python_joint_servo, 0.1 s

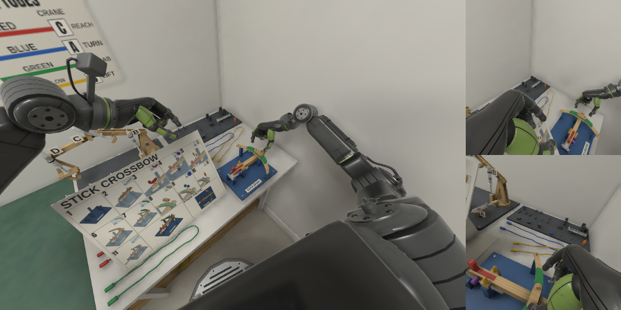R joints 21 54 -9 93 81 -69 -3, 490 -337 141, -10 36 -93, 96 29 1, 38, tips 15 10 124, 15 84 126, 7 43 74, -10 40 66, -21 39 59. L joints 77 35 -57 112 78 -65 68, 451 -26 364, -23 -62 -75, -94 34 1, 19, tips 15 -23 124, 15 -71 126, 6 -43 74, -10 -40 66, -21 -39 60. Torso joints 460. Base. Head -24 49. Camera 95 -34 626, 60 -27 -75, -41 -91 0
right.servo_j([0.368, 0.951, -0.165, 1.624, 1.422, -1.211, -0.050])
right.gripper.move(0.038)
right.move_thumb(0.015, 0.010, 0.124)
right.move_index(0.015, 0.084, 0.126)
right.move_middle(0.007, 0.043, 0.074)
right.move_ring(-0.010, 0.040, 0.066)
right.move_little(-0.021, 0.039, 0.059)
left.servo_j([1.338, 0.608, -0.993, 1.952, 1.365, -1.139, 1.185])
left.gripper.move(0.019)
left.move_thumb(0.015, -0.023, 0.124)
left.move_index(0.015, -0.071, 0.126)
left.move_middle(0.006, -0.043, 0.074)
left.move_ring(-0.010, -0.040, 0.066)
left.move_little(-0.021, -0.039, 0.060)
torso.move(0.460)
base.move(0.000, 0.000, 0.000)
head.move(-0.421, 0.850)

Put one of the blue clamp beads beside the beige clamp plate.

right.servo_j([0.402, 0.917, -0.185, 1.634, 1.334, -1.171, 0.103])
right.move_middle(0.007, 0.044, 0.074)
right.move_ring(-0.010, 0.041, 0.066)
left.move_thumb(0.016, -0.023, 0.124)
left.move_middle(0.006, -0.044, 0.075)
left.move_little(-0.022, -0.039, 0.059)
